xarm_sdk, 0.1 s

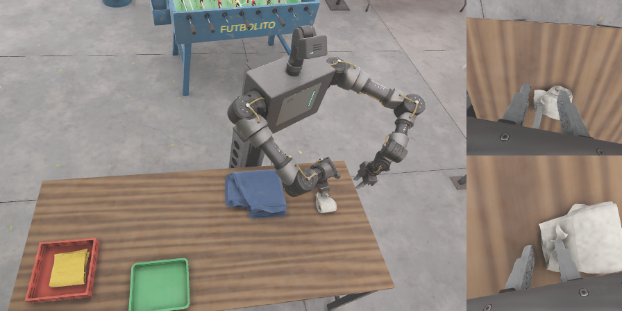R 401 107 834, 26 23 -94, 91 -38 16, 30. L 488 221 960, -8 -12 -99, 82 -58 1, 39. Base. Camera 717 -806 2239, -44 36 -82, 55 83 8
right.set_servo_cartesian([400.7, 107.0, 833.5, 170.2, -17.8, 70.5])
right.set_gripper_position(233)
left.set_servo_cartesian([487.6, 221.2, 959.6, 179.7, 8.1, 54.6])
left.set_gripper_position(303)
base.move(0.0, 0.0, 0.0)

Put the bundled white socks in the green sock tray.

right.set_servo_cartesian([389.0, 113.1, 833.4, 171.8, -18.0, 70.0])
left.set_servo_cartesian([487.4, 221.1, 959.8, 179.7, 8.1, 54.6])
